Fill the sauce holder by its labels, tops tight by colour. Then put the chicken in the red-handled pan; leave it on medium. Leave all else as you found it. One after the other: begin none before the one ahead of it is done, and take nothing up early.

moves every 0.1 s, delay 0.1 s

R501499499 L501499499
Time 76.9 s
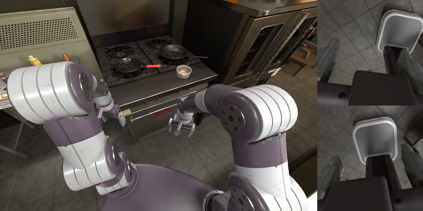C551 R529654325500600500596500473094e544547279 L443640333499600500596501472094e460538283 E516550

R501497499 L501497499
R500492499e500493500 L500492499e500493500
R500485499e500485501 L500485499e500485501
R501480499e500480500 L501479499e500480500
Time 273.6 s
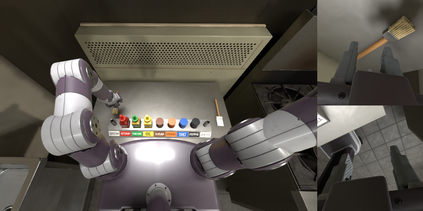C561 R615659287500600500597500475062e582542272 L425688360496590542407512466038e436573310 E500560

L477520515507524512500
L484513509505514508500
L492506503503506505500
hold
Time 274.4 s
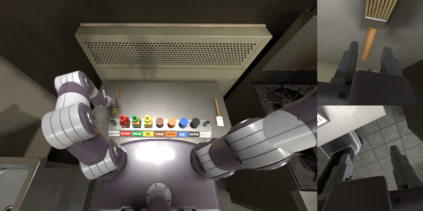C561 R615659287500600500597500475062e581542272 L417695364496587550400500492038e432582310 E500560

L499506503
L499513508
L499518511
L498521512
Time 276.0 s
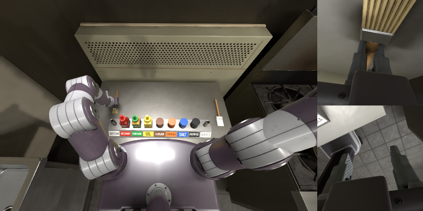C561 R615659286500600500597500475062e582542272 L417705371496586550400501491014e431592315 E500560

Re499500500 L502481487503484490500e497479495
L503478479506473482500
L503474476507468478500
L504472476507466476500
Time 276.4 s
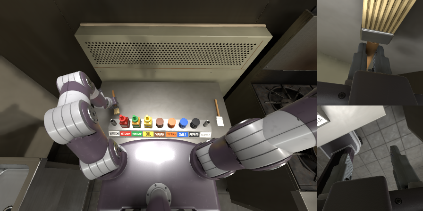C561 R615659287500600500597500475062e582542272 L418693362497582557416529454014e430582311 E500560

L504471477507466474500
L504470478507467473500
L503470478507468472500
L503470478507468471500
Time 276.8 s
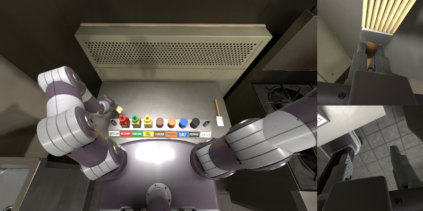C561 R615659287500600500597500475062e581542272 L420680352500576565467561428014e428571303 E500560

L504470479507469470500
L504470479506470469500
L504470479506471468500
L504471479506472467500
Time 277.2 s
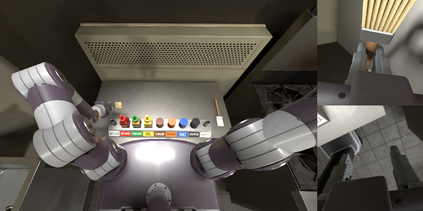C561 R615659287500600500597500475062e581542272 L422667343502569572531568434014e427561294 E500560

L504472479506473466500
L504472478506474465500
L504473477506475464500
L504475476506476464500
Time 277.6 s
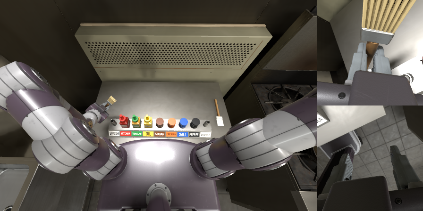C561 R615659287500600500597500475062e581542273 L424655333506559580583542463014e424553285 E500560

L504479475505478465500e490493474
L504483475505481467500e494497472
L503489480504486475500e494501478
L502495487502491484500e495502487
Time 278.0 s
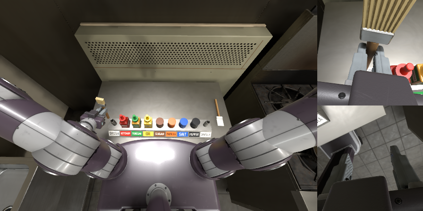C561 R615658287500600500597500475062e581542273 L426649323508551586599504488014e421551274 E500560

L501498494501496492500e497502494
Re503498501 Le500501497
L500500501500500499500
hold
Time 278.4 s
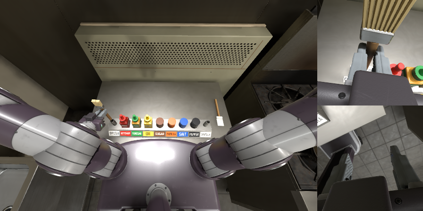C561 R615659287500600500597500475062e582542273 L426649322509550586599500490014e420552272 E500560

hold
L500505498501500501500
L501511497502500502500
L501514498
